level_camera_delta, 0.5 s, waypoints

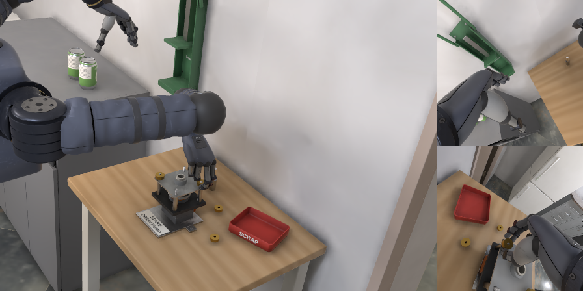R 54 827 1232, 0 100 0, 51 0 -86, 22, tips 15 28 124, 24 66 125, 6 65 125, -10 40 66, -21 39 59. L -222 556 1469, 0 100 0, -76 0 -65, 96, tips 15 12 123, 21 -106 124, 4 -106 125, -13 -107 122, -28 -104 102. Camera 958, 6 50 86, 99 -12 0

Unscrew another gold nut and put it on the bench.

R501500500500397500482t501514496i499492497m500492497r500500498l500500498 L500500499
